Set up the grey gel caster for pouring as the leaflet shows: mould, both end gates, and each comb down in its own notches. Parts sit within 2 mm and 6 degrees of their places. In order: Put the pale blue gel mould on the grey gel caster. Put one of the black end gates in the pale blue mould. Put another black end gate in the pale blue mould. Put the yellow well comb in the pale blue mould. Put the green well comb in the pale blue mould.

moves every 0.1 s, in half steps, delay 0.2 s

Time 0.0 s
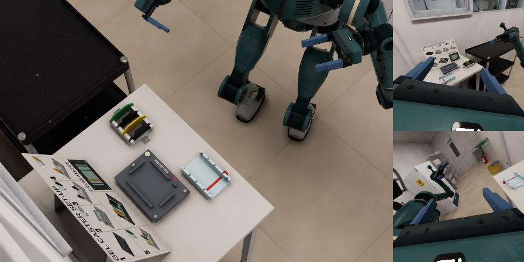C563 R478838516579508440442541429110e456895588 L568827470402506479483535592110e644895477

hold
B502501499
B506505496
B512510491
B519515486
B526520482
B531524478
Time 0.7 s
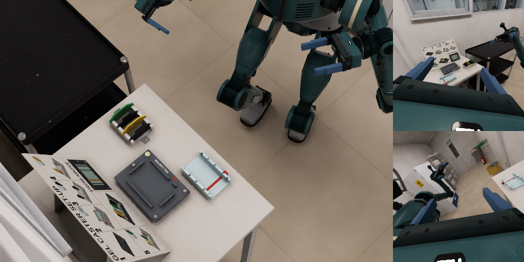C563 R478838514578508438441541430110e457895586 L567827466402506481484535592110e644895473

B536528475
B539530472
B542533470
B545535468
B547536467
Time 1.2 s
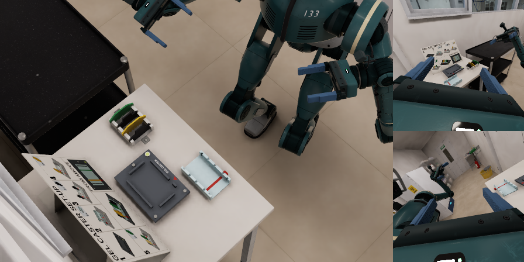C563 R476838500572508431435541436110e462895575 L561827444401507490493535593110e639895446

B548536466
B548535466
B546535467
B544533469
B541531471
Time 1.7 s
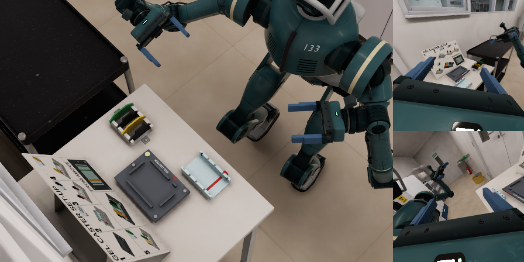C563 R473838481563508423427541445110e468895558 L550827415400507502504535594110e628895408

B537529474
B532526477
B527521480
B522516484
B516512489
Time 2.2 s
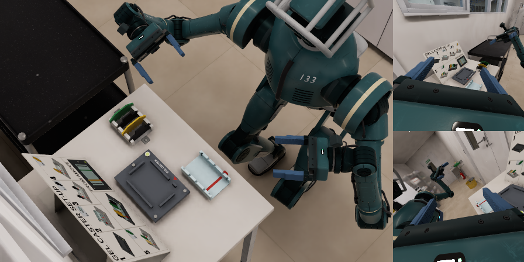C563 R469838466555508417422541452110e471895542 L539827393401506512514535593110e615895377

B509508493
hold
hold
hold
hold
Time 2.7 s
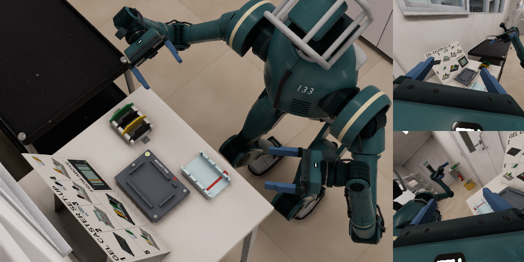C563 R467838463553508415421541454110e472895537 L535827387401506515517535592110e609895367

L489514504499504492500
L472532513497506482500
L453556524495510472500
L441576536492516463500
L435594548490520455500
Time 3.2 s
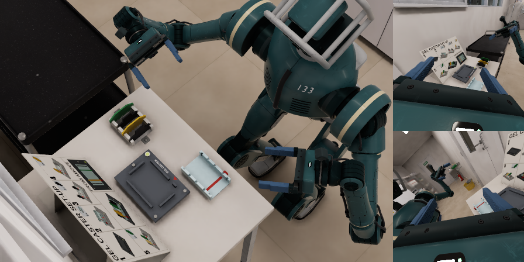C563 R467838463553508415421541454110e472895538 L532830389402513517521535591110e609894366

L434602556490520451500e443476487
L435606560489520449500e424480495
L437604557489520449500e415480502
L436606553489520449500
L436606551489520449500
